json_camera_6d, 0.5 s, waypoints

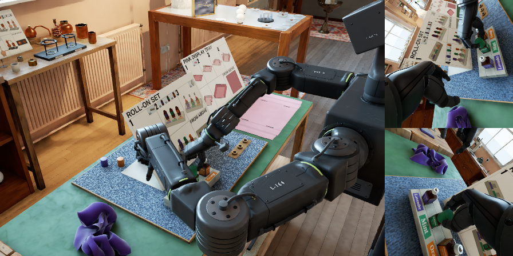R 4 136 1136, 0 85 52, -100 1 -1, 17, tips 8 25 104, 21 53 104, 5 55 105, -8 36 47, -18 35 43. L -125 125 998, -22 84 50, 5 52 -85, 27, tips 12 -12 104, 12 -67 105, 5 -37 62, -8 -34 55, -18 -33 50. Base. Camera 1678, 0 -85 -52
{"right": {"position": [0.004, 0.136, 1.136], "rotation": [0.015, 0.521, -0.854, -1.000, 0.007, -0.013], "gripper": 0.017, "thumb": [0.008, 0.025, 0.104], "index": [0.021, 0.053, 0.104], "middle": [0.005, 0.055, 0.105], "ring": [-0.008, 0.036, 0.047], "little": [-0.018, 0.035, 0.043]}, "left": {"position": [-0.125, 0.125, 0.998], "rotation": [0.974, 0.165, 0.154, 0.045, 0.524, -0.851], "gripper": 0.027, "thumb": [0.012, -0.012, 0.104], "index": [0.012, -0.067, 0.105], "middle": [0.005, -0.037, 0.062], "ring": [-0.008, -0.034, 0.055], "little": [-0.018, -0.033, 0.050]}, "base": [0.000, 0.000, 0.000]}

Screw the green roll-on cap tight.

{"right": {"position": [0.004, 0.136, 1.135], "rotation": [0.048, 0.522, -0.852, -0.999, 0.025, -0.041], "gripper": 0.019, "thumb": [0.010, 0.023, 0.104], "index": [0.021, 0.054, 0.105], "middle": [0.006, 0.056, 0.105], "ring": [-0.008, 0.036, 0.047], "little": [-0.018, 0.035, 0.043]}, "left": {"position": [-0.125, 0.124, 0.999], "rotation": [0.974, 0.165, 0.154, 0.045, 0.524, -0.850], "gripper": 0.027, "thumb": [0.012, -0.012, 0.104], "index": [0.012, -0.067, 0.105], "middle": [0.005, -0.037, 0.062], "ring": [-0.008, -0.035, 0.055], "little": [-0.018, -0.033, 0.050]}, "base": [0.000, 0.000, 0.000]}
